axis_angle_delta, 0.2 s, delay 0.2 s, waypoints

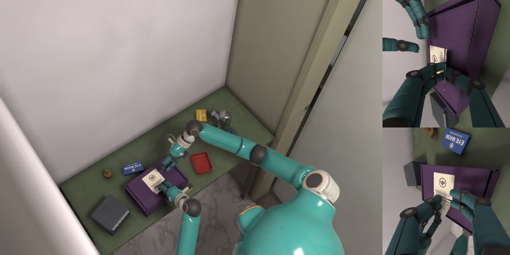R 582 -2 123, 12 64 -76, 5 -77 -64, 14, tips 0 -17 146, 12 15 146, -12 15 147. L 529 61 93, 78 -9 -62, -62 6 -78, 0, tips 0 4 144, 12 -7 146, -12 -7 146. Base. Camera 13 509 1660, 34 -41 -85, -73 -68 3

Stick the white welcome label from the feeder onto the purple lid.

right position: 0.0 0.3 0.0; rotation: -0.53 -0.54 0.65 0.7; gripper: 1.5; thumb: 0.0 0.0 0.0; index: 0.0 0.0 0.0; middle: 0.0 0.0 0.0
left position: 0.0 0.0 -0.6; rotation: 0.16 0.99 0.03 1.7; thumb: 0.0 -2.0 -1.1; index: 0.0 2.0 -1.1; middle: 0.0 2.3 -1.2
base: 0.0 0.0 0.0
